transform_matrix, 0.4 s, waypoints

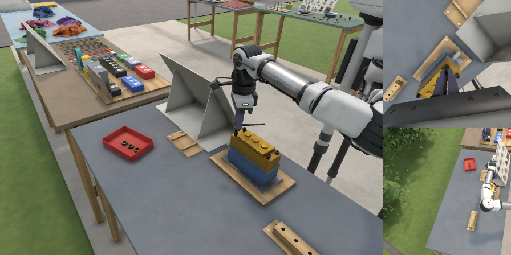R 595 -246 169, 0 1 -100, -57 -82 -1, 5. Base. Camera 1115 219 639, -48 -66 -58, -81 58 0
matrix: 0.823 -0.568 0.004 0.595 -0.568 -0.823 0.006 -0.246 0.000 -0.007 -1.000 0.169; gripper: 0.005
base: 0.000 0.000 0.000

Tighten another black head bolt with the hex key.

matrix: 0.823 -0.568 0.003 0.596 -0.568 -0.823 -0.004 -0.246 0.004 0.002 -1.000 0.169; gripper: 0.016
